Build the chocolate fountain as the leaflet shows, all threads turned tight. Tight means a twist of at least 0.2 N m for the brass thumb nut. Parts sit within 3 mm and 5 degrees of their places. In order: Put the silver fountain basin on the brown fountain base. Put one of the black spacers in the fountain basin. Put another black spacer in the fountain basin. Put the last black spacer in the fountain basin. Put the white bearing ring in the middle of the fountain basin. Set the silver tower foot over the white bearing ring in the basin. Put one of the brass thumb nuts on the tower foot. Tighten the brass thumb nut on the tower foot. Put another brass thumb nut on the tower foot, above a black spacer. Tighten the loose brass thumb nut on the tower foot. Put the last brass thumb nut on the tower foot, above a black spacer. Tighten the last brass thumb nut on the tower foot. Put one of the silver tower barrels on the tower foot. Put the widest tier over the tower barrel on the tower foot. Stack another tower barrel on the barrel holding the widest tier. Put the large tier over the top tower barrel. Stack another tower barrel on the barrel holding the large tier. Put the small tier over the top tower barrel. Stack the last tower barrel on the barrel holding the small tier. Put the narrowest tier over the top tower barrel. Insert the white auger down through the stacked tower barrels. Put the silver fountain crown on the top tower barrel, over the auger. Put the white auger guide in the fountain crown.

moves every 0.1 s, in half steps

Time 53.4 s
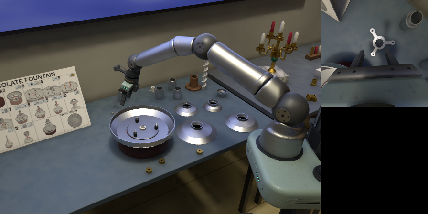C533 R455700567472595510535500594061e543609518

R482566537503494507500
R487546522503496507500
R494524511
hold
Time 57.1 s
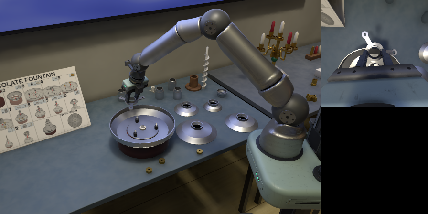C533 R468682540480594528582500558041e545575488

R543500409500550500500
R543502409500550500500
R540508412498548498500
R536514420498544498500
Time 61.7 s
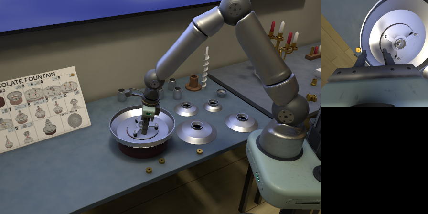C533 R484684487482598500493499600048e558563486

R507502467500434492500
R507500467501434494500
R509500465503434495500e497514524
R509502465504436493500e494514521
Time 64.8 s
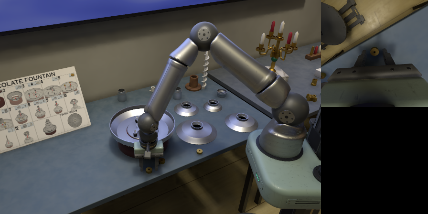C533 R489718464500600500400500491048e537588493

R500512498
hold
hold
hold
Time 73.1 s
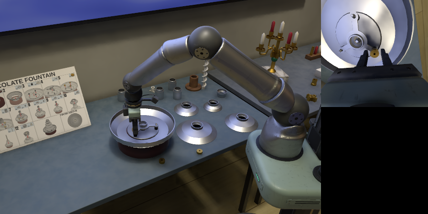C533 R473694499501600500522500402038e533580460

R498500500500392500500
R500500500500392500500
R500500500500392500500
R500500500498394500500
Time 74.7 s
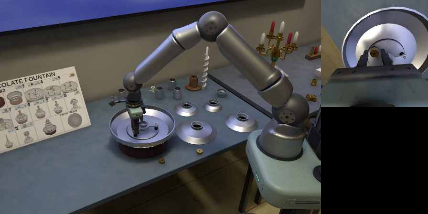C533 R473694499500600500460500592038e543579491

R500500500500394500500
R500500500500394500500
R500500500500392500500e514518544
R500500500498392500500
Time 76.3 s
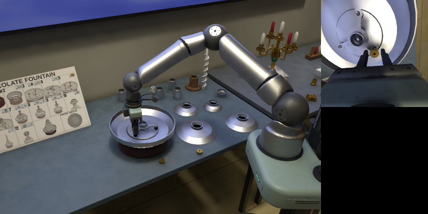C533 R473695499500600500524500403038e553599521

hold
hold
R500500500500502500474
hold
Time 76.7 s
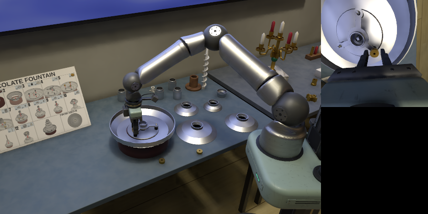C533 R473694499500600500524500403036e553598521

hold
hold
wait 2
R500500500500544500500e499494496
R500500500500588500500
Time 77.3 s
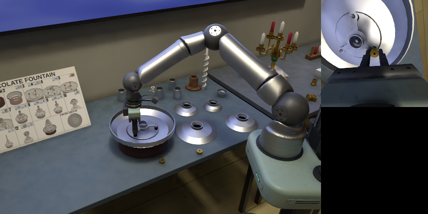C533 R473694499500600500500500400025e552598521

R500500500500600500500
R500500500500602500500
R500500500500602500500
R500500500500602500500e494480478
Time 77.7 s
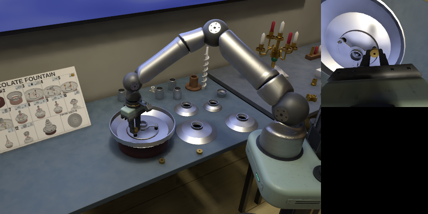C533 R473694499500600500430500429025e551592515

R500500498500602500500
R500500500500604500500
R500500500500602500500
R500500500500602500500
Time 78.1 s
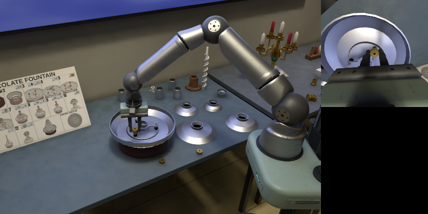C533 R473694499500600500400500500025e549587509

R500500500500602500500e491482472
R500498500500602500500
R500498500500602500500
R500498500500602500500
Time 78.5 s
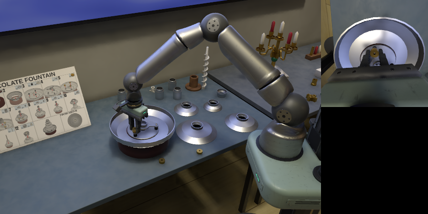C533 R473695499499600500430500571025e547583502

R500498500500604500500
R500498500500602500500e490486469
R500498500500602500500
R500498500500602500500
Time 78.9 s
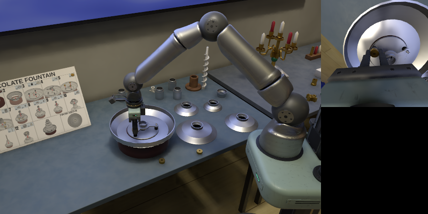C533 R473695499499600500501500600025e545580495

R500498500500602500500
R500498500500602500500
R500498500500602500500
R500498500498604500500e489496471
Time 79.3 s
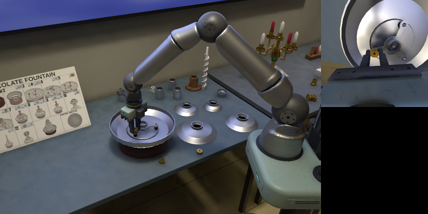C533 R473695499500600500572500569025e542578486

R500498500500602500500
R500498500500602500500
R500498500500602500500
R500498500500602500500
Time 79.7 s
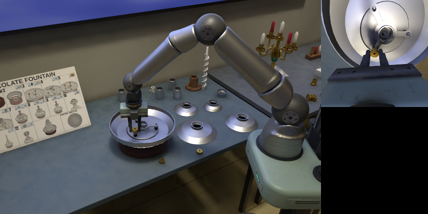C533 R473695499500600500600500497024e539577479

R500498500500602500500e491500472
R500498500500602500500
R500498500500602500500
R500498500500602498500
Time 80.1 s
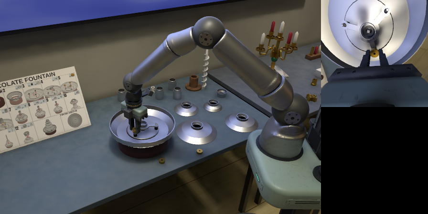C533 R473695499500600500568500427024e537577472

R500498500500602498500
R500498500500602500500
R500498500500602500500
R500498500500602498500e490508469
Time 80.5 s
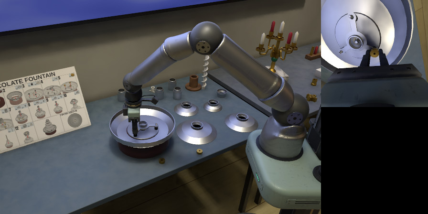C533 R473695499500600499506499400024e534579464

R500498500500602498500e488512459
R500498500502596500500e480522437
R500498498502558500500
R500498498502518500500
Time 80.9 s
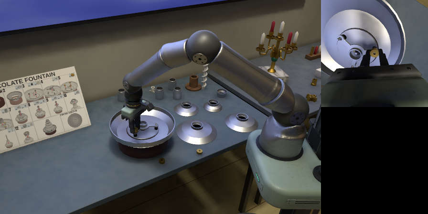C533 R473695499500600500444500417024e531582455

R500498500500502500500
hold
R500498500500500500514
hold
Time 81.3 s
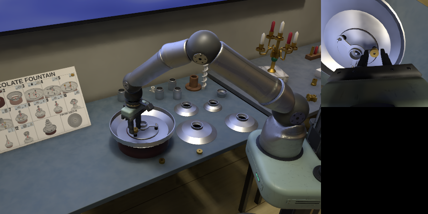C533 R473694499500600500443500418038e531582454

hold
hold
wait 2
R500500500500452500500e498506491
R500500500500406500500
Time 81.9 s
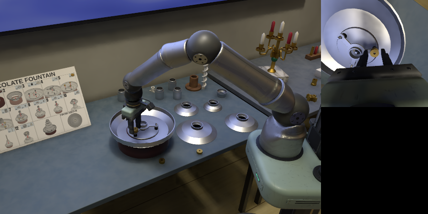C533 R473694499500600500456500410038e531583454

R500500498500394500500
R502498502500394500500
R500500500500392500500
R498500500500392500500
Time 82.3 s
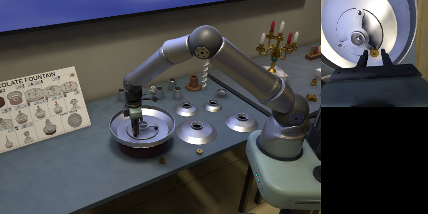C533 R473694499500600500527500404038e533580460

R500500500500392500500
R500500500500392500500
R500500500500394500500
R500500500500394500500
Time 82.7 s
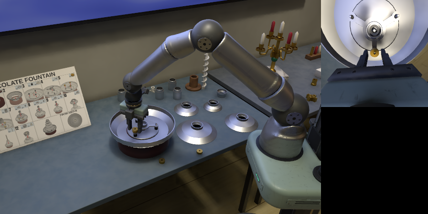C533 R473694499500600500593500464038e536578467

R502500500500392500500
R502500500500392500500
R500500500500394500500
R500500500500392500500
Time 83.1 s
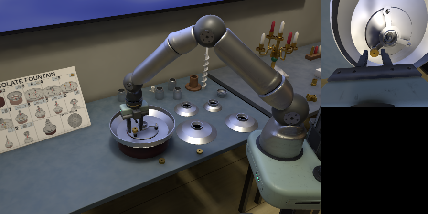C533 R473694499499600500589500545038e538577475

R500500500500394500500
R500500500500394498500
R500500500500392498500
R500500500500392500500e513506545
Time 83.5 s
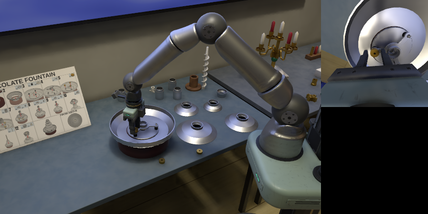C533 R473694499500600500527500596038e541577483

R500500500500392500500
R500500500498392500500
R500500500498394500500
R500500502500394500500
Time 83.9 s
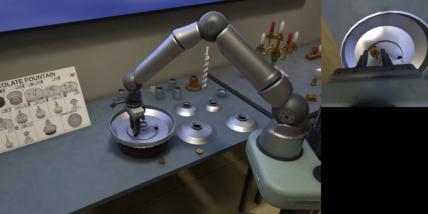C533 R473694499500600499447501585038e544579493

R500500500500392500500
R500502498500392500500
R500502500500392502500
R500500500500394500500
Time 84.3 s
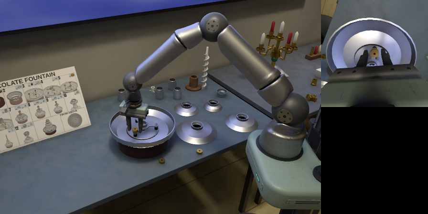C533 R473694499500600499402500517038e546582500

R500500500500394500500
R498500500500392500500
R502500500500392500500
R500500500500394500500
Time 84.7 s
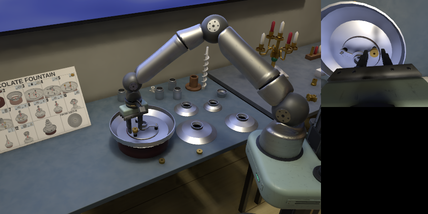C533 R473694499500600500421500439038e548586507

R500500500500394500500e514532544
R500500500498392500500
R502502502498392500500
R498500498500400502500
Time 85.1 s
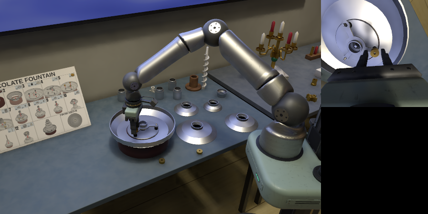C533 R473694499501600500492500400038e551592515

R500500500500440502500
R500500500500480500500
hold
hold
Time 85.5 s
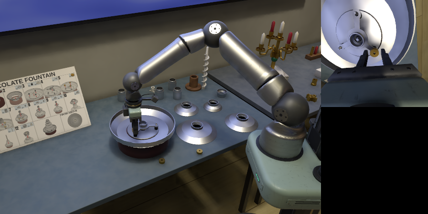C533 R473694499500600500519500402038e551594517

R500500500500500500474
R500500500
hold
hold
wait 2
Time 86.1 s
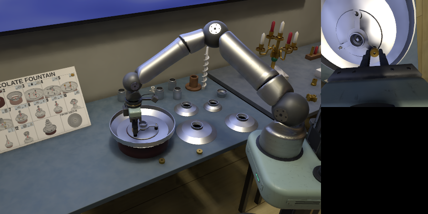C533 R473694499500600500519500402024e551594517

R500500500500544500500e497494493
R500500500500588500500
R500500500500602500500
R500500498500602500500
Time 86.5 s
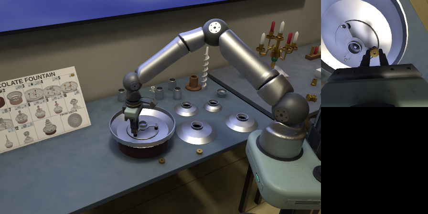C533 R473694499500600500467500406024e550591514

R500500498500604500500
R500500498500604498500
R500500498500602498500e491484476
R500500500500602500500
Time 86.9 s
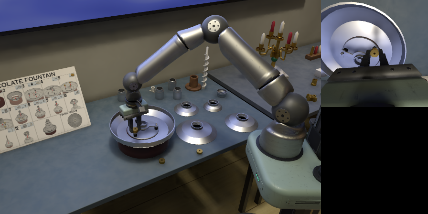C533 R473694499500600500409500458024e548586507

R500500500500602500500
R500500500500602500500
R500500500500602500500
R500500500500602500500
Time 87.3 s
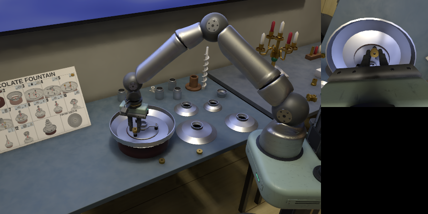C533 R473694499500600499406500535023e546582500

R500500500500602500500
R500500500500602500500
R500500500500602498500
R500500500500602498500
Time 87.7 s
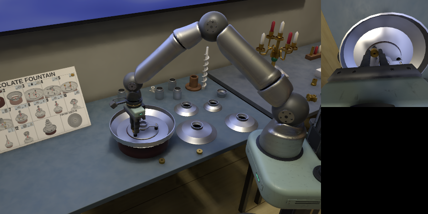C533 R473694499499600499458500591023e544579492

R500500500500602498500
R500500500500602500500
R500500500500604500500e490494469
R500500500500602500500
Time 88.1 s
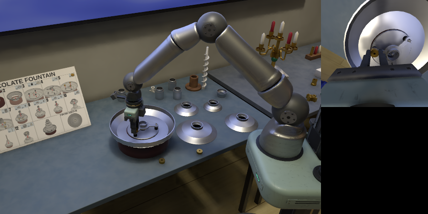C533 R473694499499600500536500593023e541577485

R500500500500602500500
R500500498500602498500
R500500498500602498500
R500500498500602500500
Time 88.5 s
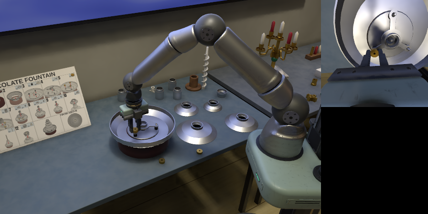C533 R473694499500600500587500549023e538577477

R500500498500602500500
R500498498500602500500
R500498498500602500500
R500498498500602500500e491506472
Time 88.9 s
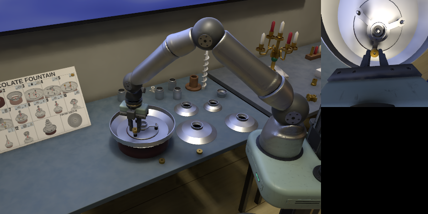C533 R473694499500600500593500463023e536578469

R500498498500602500500
R500498498500602500500
R500498498500602500500
R500498498500602500500
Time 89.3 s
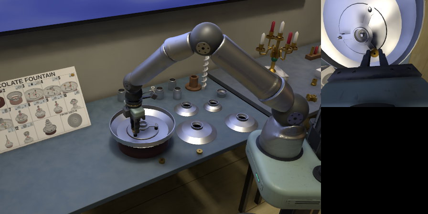C533 R473695499500600500539500408023e534579462

R500498500500602500500
R500498500500602500500
R500498500500602498500
R500498500500596498500e481528451
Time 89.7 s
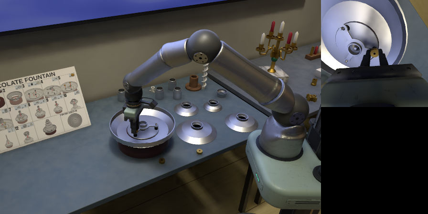C533 R473695499500600500462500407023e531583454

R500498500500560500500e486524458
hold
hold
hold
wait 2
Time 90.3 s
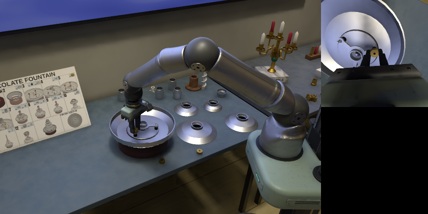C533 R473695499500600499440500420023e529586449

hold
R500496500
hold
hold
R500496500500500500515
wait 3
